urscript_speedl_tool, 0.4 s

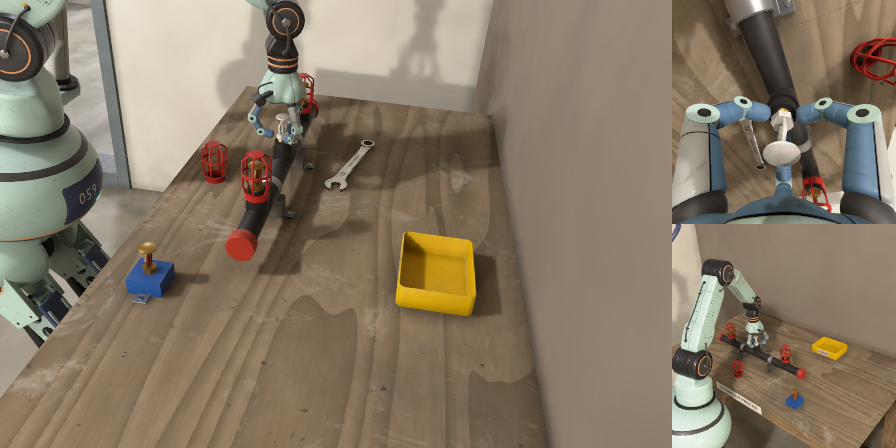R -78 551 1150, 0 100 0, -54 0 84, 32, tips 0 -25 132, 20 12 132, -21 11 132. Base. Camera 1471, 4 55 83, 100 -7 0

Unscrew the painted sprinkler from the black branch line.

speedl(in_tool([0.000, 0.000, 0.000, 0.00, 0.00, 1.96]), a=5)
rq_move(198)
set_thumb([0.000, 0.004, 0.000])
set_index([0.000, 0.000, 0.000])
set_middle([0.000, 0.000, 0.000])
set_base([0.000, 0.000, 0.000])
